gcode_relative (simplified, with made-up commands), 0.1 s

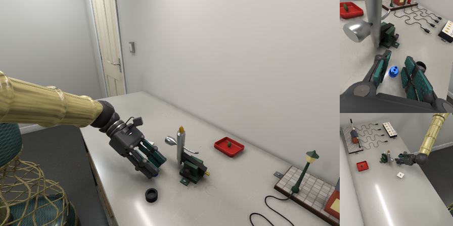R 728 -409 886, 59 -55 -59, -68 -73 0, 36. Camera 655 -761 1225, 30 86 -42, 95 -32 1

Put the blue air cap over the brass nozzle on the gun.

G91 G1 X0.9 Y-0.8 Z-0.2
